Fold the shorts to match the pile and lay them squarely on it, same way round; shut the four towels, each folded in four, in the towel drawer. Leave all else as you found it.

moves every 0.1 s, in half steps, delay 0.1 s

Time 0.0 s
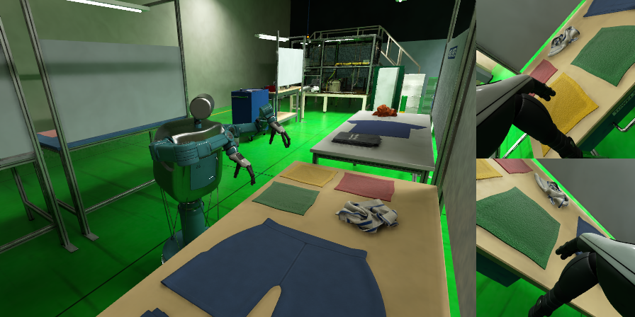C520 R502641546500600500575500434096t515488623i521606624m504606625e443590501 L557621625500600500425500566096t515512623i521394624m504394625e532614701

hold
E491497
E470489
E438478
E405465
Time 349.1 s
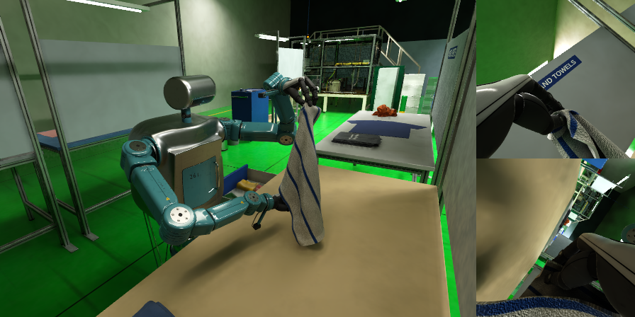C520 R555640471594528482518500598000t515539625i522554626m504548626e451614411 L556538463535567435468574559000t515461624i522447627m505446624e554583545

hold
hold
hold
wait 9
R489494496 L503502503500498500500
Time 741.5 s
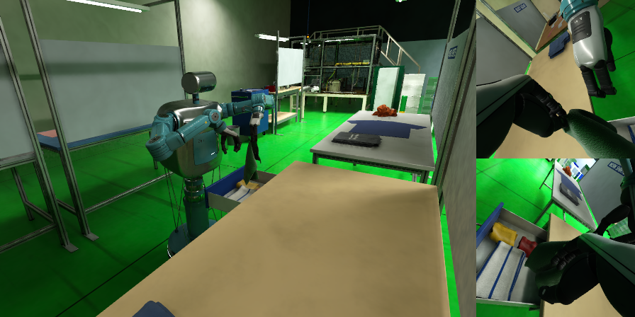C520 R485611568500600500586500551045t515517624i521576625m504576625e412588516 L517597572499600492513508599000t515466624i521452625m504455624e544564667

R474524412500534500500e420496495 L514480455493470499500
R476528407498534501500 L516484447493470499500
R478532406498534501500 L516488443491468500500
R481534407500536500500 L517492440490468498500
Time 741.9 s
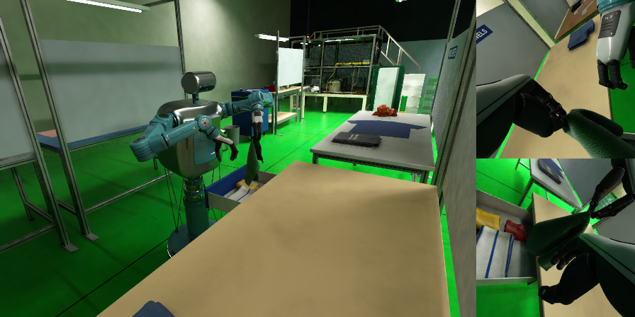C520 R480616549500600500596500528045t515517624i521576625m504576625e395588515 L520593562501599487491513599000t515465624i521452625m504455624e541560662

R483532412500536500500 L518494442492468497500
R488528421500536500500 L516498443495466498500
R490528429500536500500 L515500446495466498500e469484451
R490528436500534500500 L515500448494468496500
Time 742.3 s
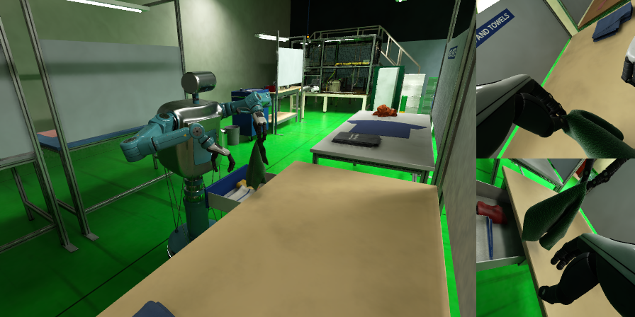C520 R477622531500600501600500502045t515517624i521576625m504576625e384588516 L524592549506598483468518593000t515465624i521452625m504455624e537558651

R493526441498532501500 L513498449494472496500
R497522448498530501500 L512500452496474497500
R498522454500526500500 L512500456496474497500
R497520459499524498500 L511500459496476497500
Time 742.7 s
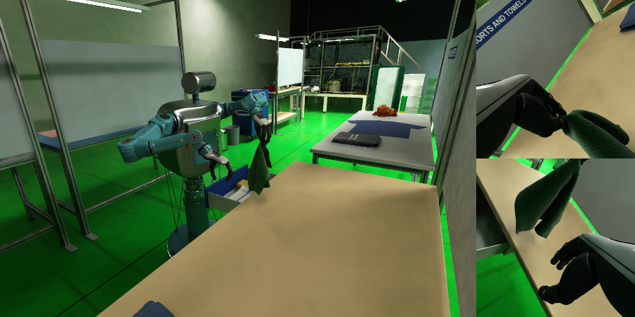C520 R476628519500600500598500479045t515517624i521576625m504576625e381589517 L527592539511598482450521584000t515465624i521452625m504455624e529557640

R498518465499522498500 L511500463496480497500
R500516469500518500500 L510500466497482499500
R500516473498516501500 L507500470497484499500
R501512479498514501500 L505500475497488499500
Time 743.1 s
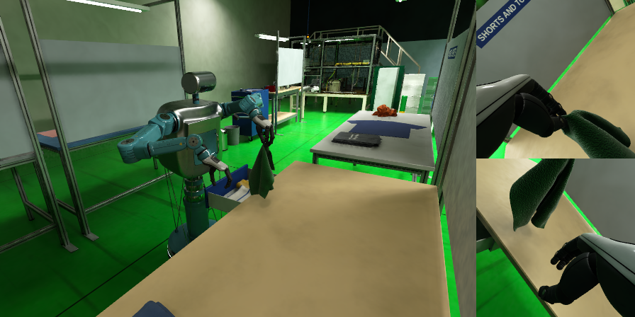C520 R476631512500600501594500465045t515517624i521576625m504576625e380590517 L530592531515597482438523575000t515465624i521452625m504455624e522557632

R500506491 L503500487
R501502497
R500500500
L500500500
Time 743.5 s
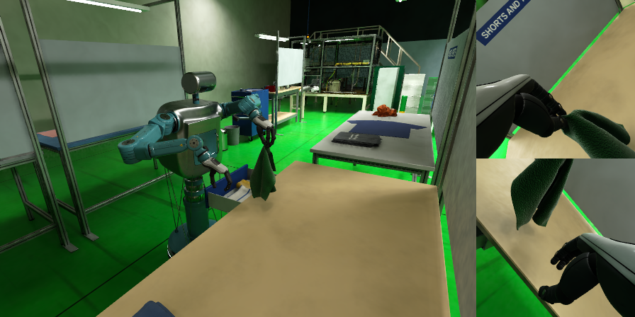C520 R476633510500600500592500461045t515517624i521576625m504576625e381591517 L530592529516597482436524572000t515465624i521452625m504455624e518558628

hold
hold
hold
L500500500500498500500
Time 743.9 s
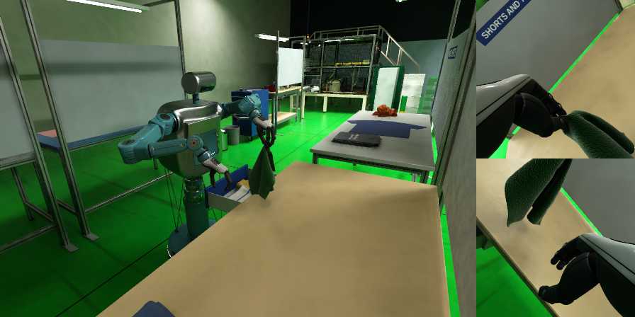C520 R476633510500600500592500461045t515517624i521576625m504576625e381591517 L530592529516597482436524573000t515465624i521452625m504455624e518558628

hold
hold
hold
hold
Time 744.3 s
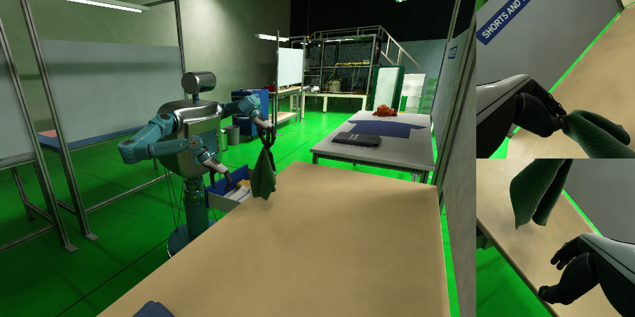C520 R476633510500600500592500461045t515517624i521576625m504576625e381591517 L530592529516597482435524572000t515465624i521452625m504455624e518558628

hold
hold
hold
hold
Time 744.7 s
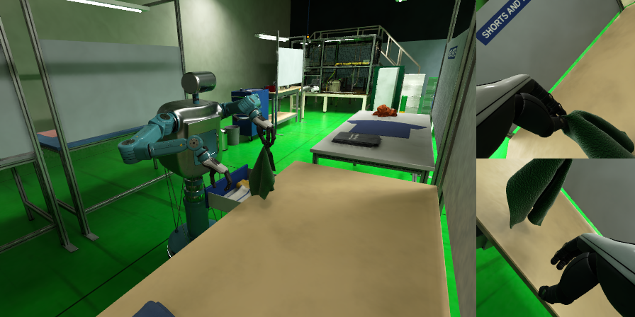C520 R476633510500600500592500461045t515517624i521576625m504576625e381591517 L530592529516597482435524572000t515465624i521452625m504455624e518558628

hold
hold
hold
hold
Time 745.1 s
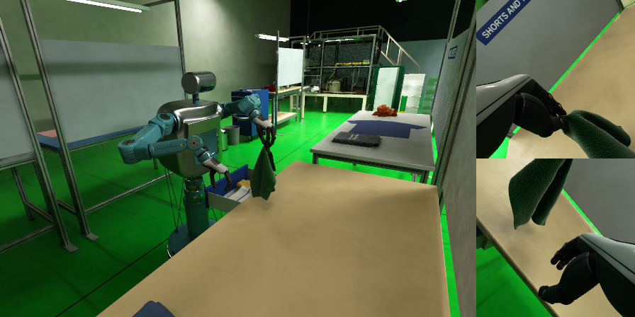C520 R476633510500600500592500461045t515517624i521576625m504576625e381591517 L530592529516597482435524572000t515465624i521452625m504455624e518558628

hold
hold
hold
hold
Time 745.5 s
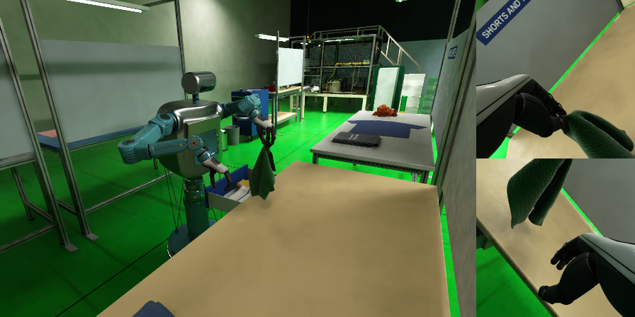C520 R476633510500600500592500461045t515517624i521576625m504576625e381591517 L530592529516597482435524572000t515465624i521452625m504455624e518558628

hold
hold
hold
hold
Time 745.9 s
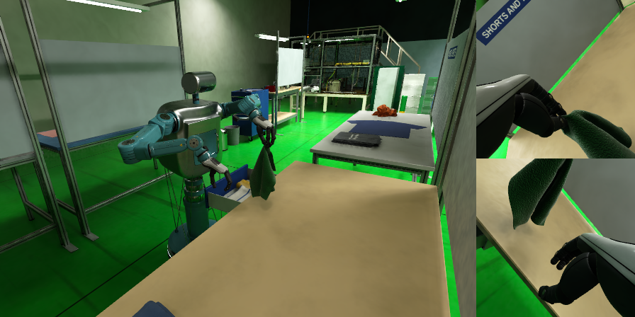C520 R476633510500600500592500461045t515517624i521576625m504576625e381591517 L530592529516597482435524572000t515465624i521452625m504455624e518558628

hold
hold
hold
hold
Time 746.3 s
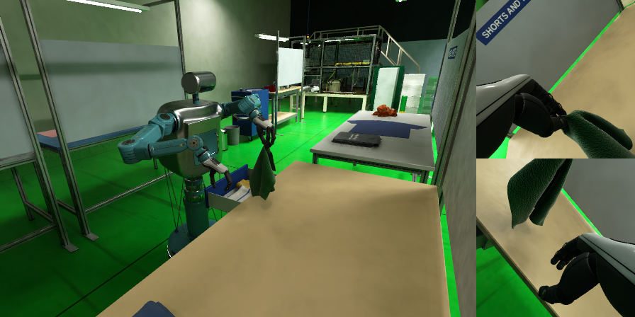C520 R476633510500600500592500461045t515517624i521576625m504576625e381591517 L530592529516597482435524572000t515465624i521452625m504455624e518558628

hold
hold
hold
hold
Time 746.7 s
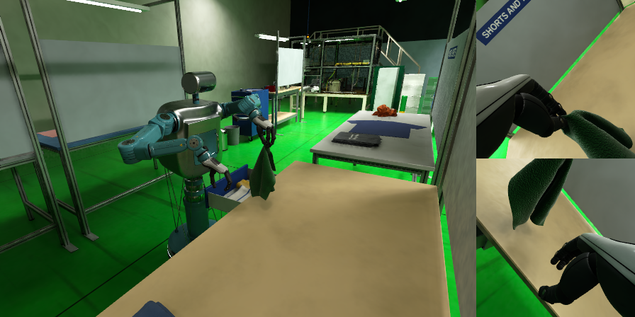C520 R476633510500600500592500461045t515517624i521576625m504576625e381591517 L530592529516597482435524572000t515465624i521452625m504455624e518558628

hold
hold
hold
hold
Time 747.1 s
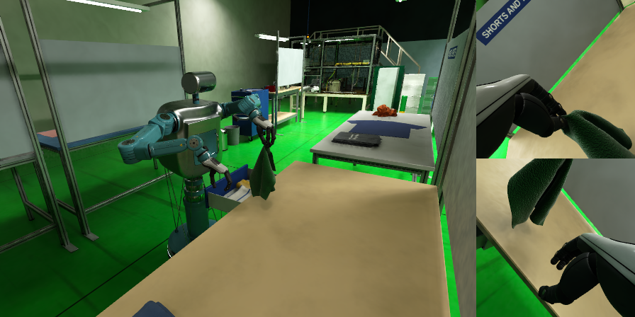C520 R476633510500600500592500461045t515517624i521576625m504576625e381591517 L530592529516597482435524572000t515465624i521452625m504455624e518558628

hold
hold
hold
hold
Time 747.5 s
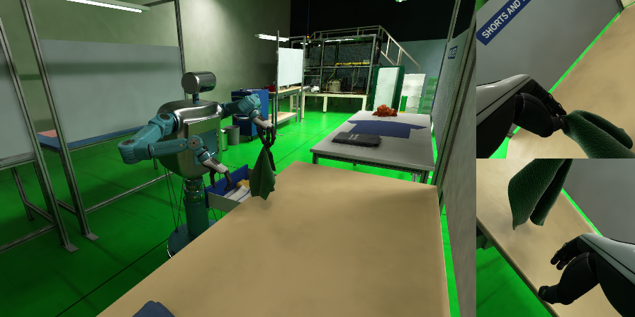C520 R476633510500600500592500461045t515517624i521576625m504576625e381591517 L530592529516597482435524572000t515465624i521452625m504455624e518558628

hold
hold
hold
hold
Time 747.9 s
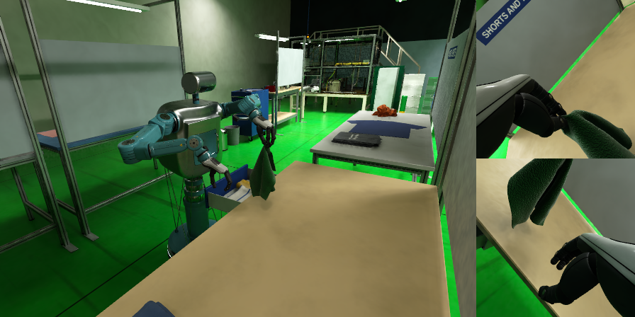C520 R476633510500600500592500461045t515517624i521576625m504576625e381591517 L530592529516597482435524572000t515465624i521452625m504455624e518558628

hold
hold
hold
hold
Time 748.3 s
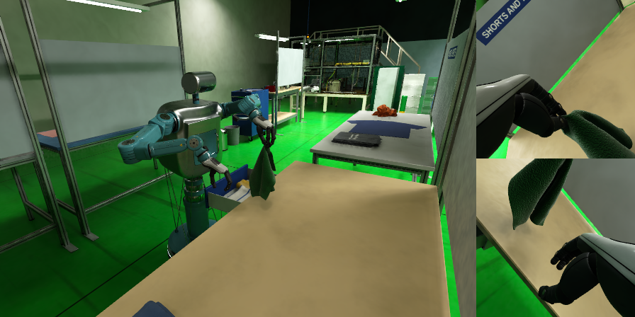C520 R476633510500600500592500461045t515517624i521576625m504576625e381591517 L530592529516597482435524572000t515465624i521452625m504455624e518558628

hold
hold
hold
hold
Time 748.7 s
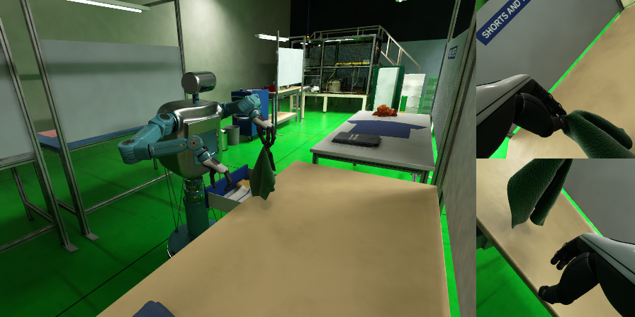C520 R476633510500600500592500461045t515517624i521576625m504576625e381591517 L530592529516597482435524572000t515465624i521452625m504455624e518558628

hold
hold
hold
hold
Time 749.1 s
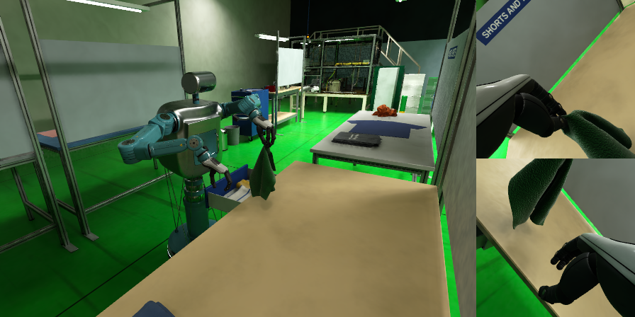C520 R476633510500600500592500461045t515517624i521576625m504576625e381591517 L530592529516597482435524572000t515465624i521452625m504455624e518558628

hold
hold
hold
hold
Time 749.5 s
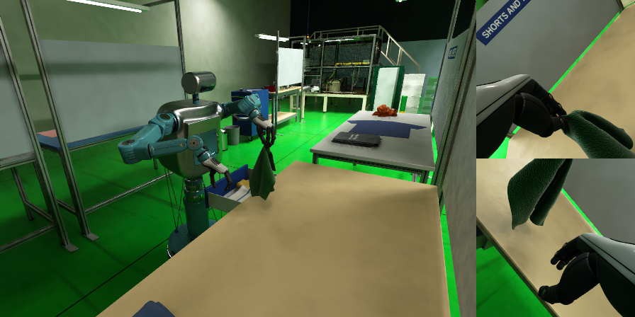C520 R476633510500600500592500461045t515517624i521576625m504576625e381591517 L530592529516597482435524572000t515465624i521452625m504455624e518558628

hold
hold
hold
hold
hold
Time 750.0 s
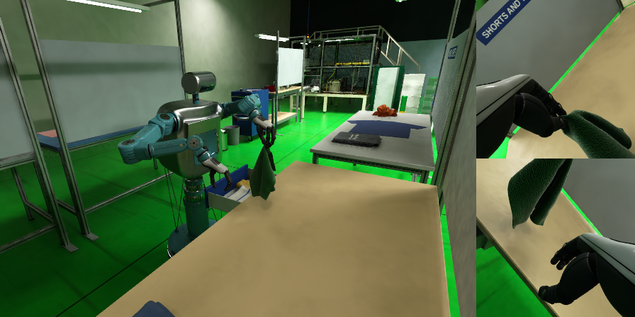C520 R476633510500600500592500461045t515517624i521576625m504576625e381591517 L530592529516597482435524572000t515465624i521452625m504455624e518558628

hold
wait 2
L500504500
L501508502
R503500501 L504510504
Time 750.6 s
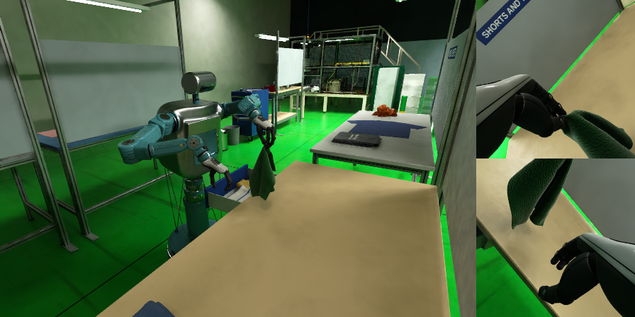C520 R476633510500600500592500461045t515517624i521576625m504576625e381591517 L530593529516597482435524572000t515465624i521452625m504455624e518558628

L507512505503498501500
R503498501 L508516507
R505500502 L509518509
R508500503 L513522513
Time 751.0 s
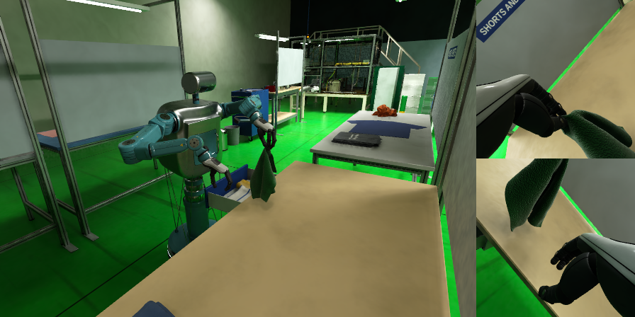C520 R476633510500600500592500461045t515517624i521576625m504576625e381591517 L532596530516597483434523572000t515465624i521452625m504455624e519559628

R509500505 L515526517501498502500e522524514
R509500505 L520532522e526524516
R512502507 L524536526503498501500
R520502508 L533540535503498501500
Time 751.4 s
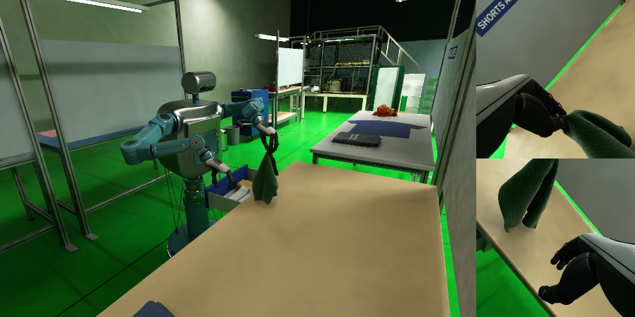C520 R478633511500600500592500461045t515517624i521576625m504576625e383592517 L535602534515597484434522571000t515465624i521452625m504455624e524563632

R526504512 L538546541504498503500
R529504514e530502497 L542552548
R530506516 L543552550502498504500
R533504517 L543554550502498504500
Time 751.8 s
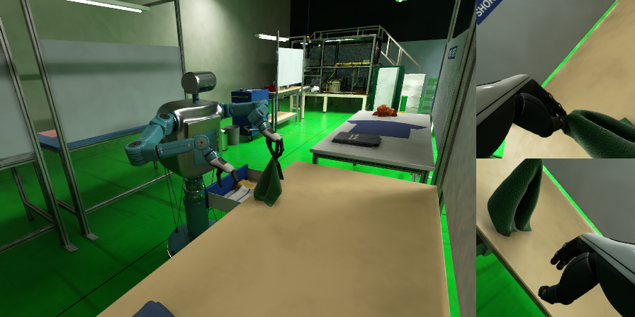C520 R484633513500600500592500461045t515517624i521576625m504576625e388593516 L543612543514598486433520571000t515465624i521452625m504455624e531568639

R535506521 L543554550504498503500
R537504522 L542556548504498504500
R540504523 L541556551504496504500e524520539
R543506523 L540556549504498504500e522518545
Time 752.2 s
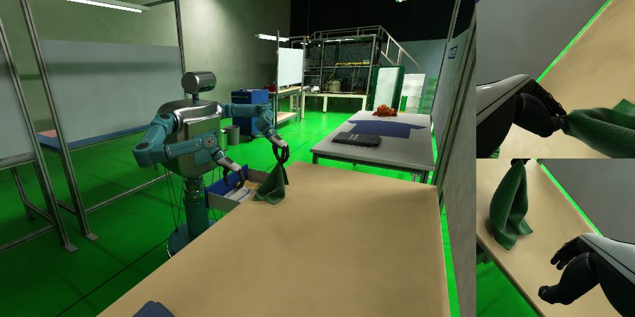C520 R491635518500600500592500461045t515517624i521576625m504576625e396595516 L552623554512599488431517571000t515465624i521452625m504455624e538574649

R543508523 L540552549504498504500e520520539
R544508525 L539550548504498503500e517522543
R546508526 L537548548504498503500e515520539
R548510525 L536546547504498504500
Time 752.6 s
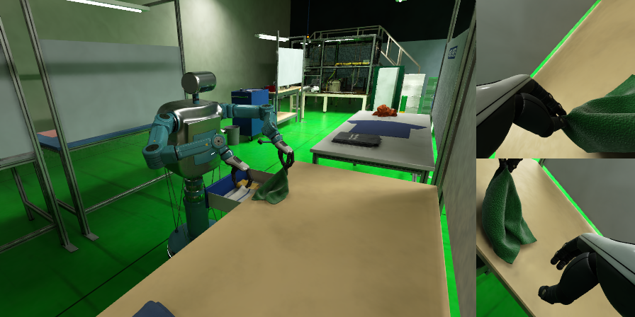C520 R500636523500600500592500461045t515517624i521576625m504576625e406597517 L560634564509599491430513570000t515465624i521452625m504455624e542578658

R549512527 L538542546504498504500
R549512527 L538534546504498503500
R548512530 L538524546504498503500
R549510532 L536516547504498503500
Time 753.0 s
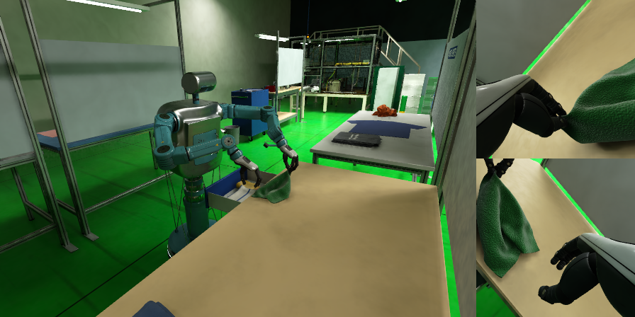C520 R511639529500600500592500461045t515517624i521576625m504576625e417600520 L568642574507600494428509569000t515465624i521452625m504455624e545582666

R549510532e549502518 L538512546504498503500e507498537
R547510532e548500521 L539508548e507494537
R546512535e547504523 L538506546501498502500
R545510533e544506525 L535504543502498504500
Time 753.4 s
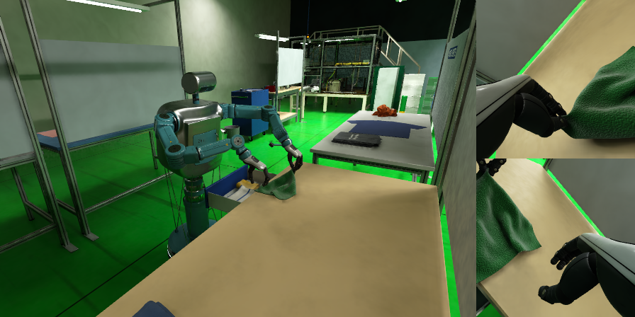C520 R521641535500600500592500461045t515517624i521576625m504576625e427601524 L576645584505600496428507569000t515465624i521452625m504455624e546582673

R541510529e541504524 L532504542
R537508526 L530500539
R534508523 L526500534
R530506521 L523500529
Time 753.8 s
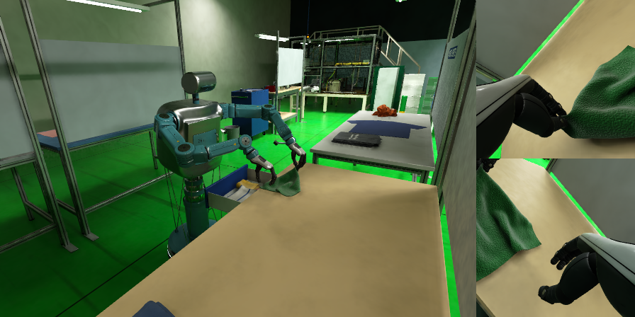C520 R530643542500600500592500461045t515517624i521576625m504576625e438602531 L583645594504600496427505568000t515465624i521452625m504455624e547582682

R525506519 L522500527
R521504516 L518498522
R519504515 L517500521
R517502512 L512500516
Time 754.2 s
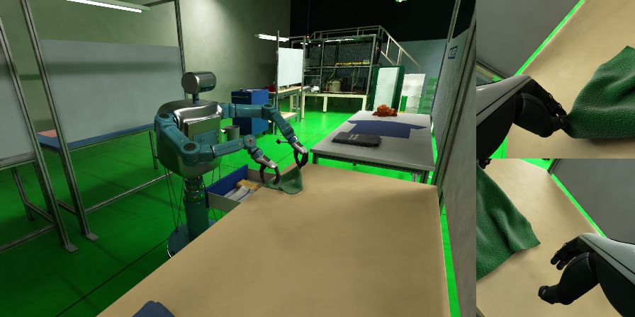C520 R535644546500600500592500461045t515517624i521576625m504576625e442602534 L587645598504600496427505568000t515465624i521452625m504455624e547582685

R513502509 L512500514
R507502505
hold
hold
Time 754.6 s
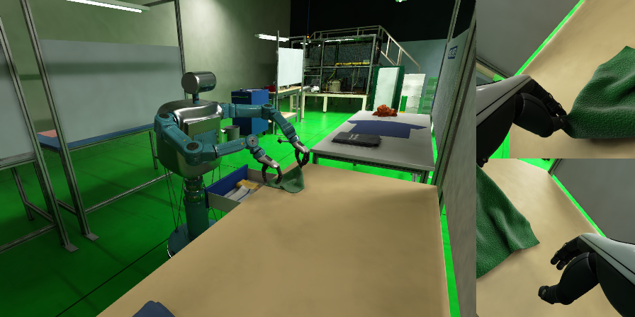C520 R537644547500600500592500461045t515517624i521576625m504576625e444602536 L589645601504600496427505568000t515465624i521452625m504455624e547582687

R500500500 L500500500
R503500501t500502500i500498500m500498500
R511502508502502499500t500505500i500496500m500496500
R521506516502504499500i500496500m500496500
R531512527500508500500t500504500i500496500m500496500
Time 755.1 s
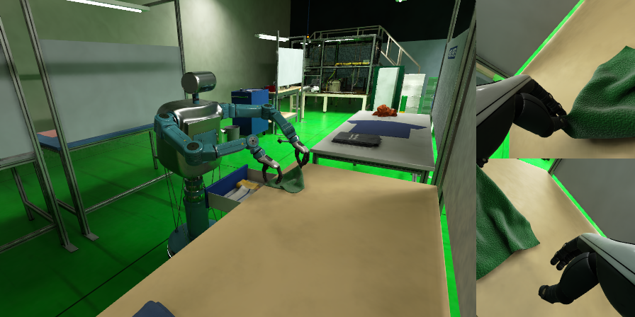C520 R538645548500600500592500460041t515519624i521575625m504575625e445602537 L588645601504600496427505568000t515465624i521452625m504455624e547582687

R539516534500510500500t500503500i500496500m500496500
R543518537500510500500t500508499i500495500m500498500
R542520535500508500500t499500500i500499500
R540522536499510498500t500506499i500496499m500498500e541494551
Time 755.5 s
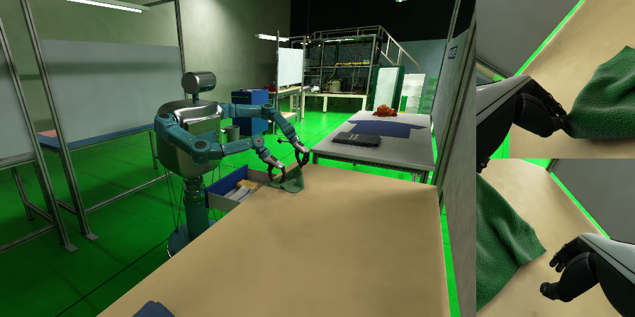C520 R546648554500600501589501454030t515524624i521569625m504570625e453602545 L589645601504600497427505568000t515465624i521452625m504455624e547582687

R540526536499512498500t500498500i500501500m500500501e540486554
R539528534500514500500t500499501e541484560
R533530531500516500500t500497501e538486564
R521530521500512500500e526490548
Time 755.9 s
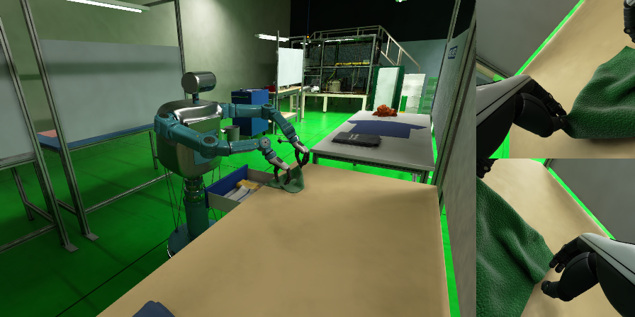C520 R554653562500600501585501447029t515526624i521568625m504570626e462600557 L588645601504600497427505568000t515465624i521452625m504455624e547582687

R509526509499506498500e512498528
R503516501e503504510
hold
R500502500
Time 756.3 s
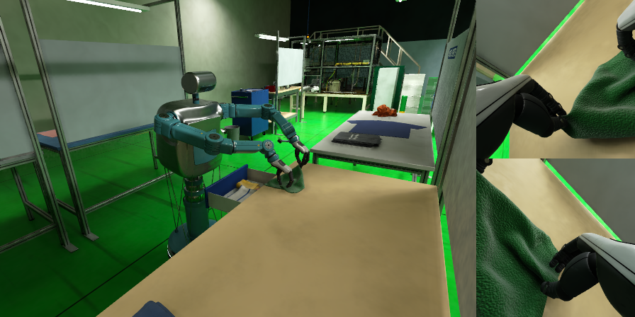C520 R557658565500600500582500442030t515524624i521569625m504570626e465599564 L588645601504600496427505568000t515465624i521452625m504455624e547582687

hold
hold
R500502500
R500504500
R500508500
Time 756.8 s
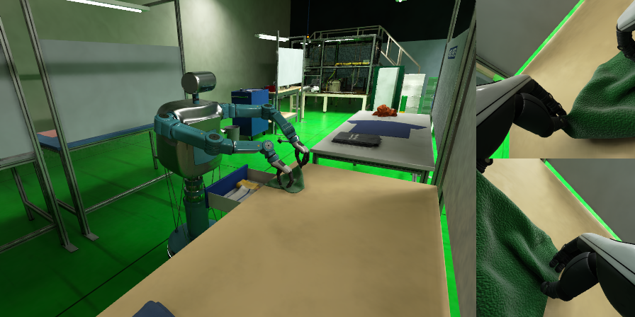C520 R557659565500600500582500442030t515524624i521569625m504570626e465600564 L588645601504600496427505568000t515465624i521452625m504455624e547582687

R500510500
R500510500
R500510500
R499512498498500501500
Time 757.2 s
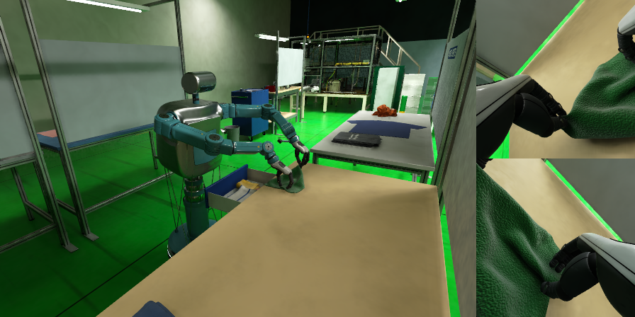C520 R557660565500600500582500442030t515524624i521569625m504570626e465600565 L588645601504600496427505568000t515465624i521452625m504455624e547582687

R499510498
R499510498
R500500500
Rm500501500
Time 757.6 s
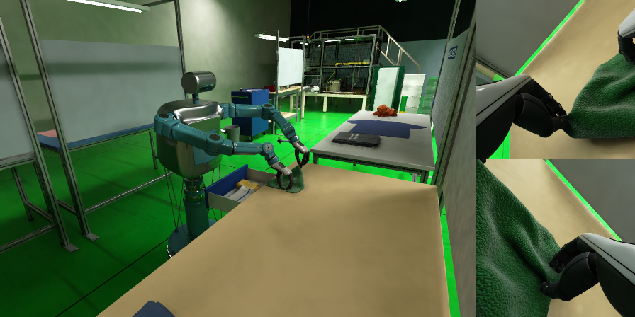C520 R557661565500600499582499443030t515524624i521569625m504569625e465601566 L588645601504600496427505568000t515465624i521452625m504455624e547582687

hold
hold
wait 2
Rt500496500i500504500m500504500
R498502501t500489499i500510500m500511500
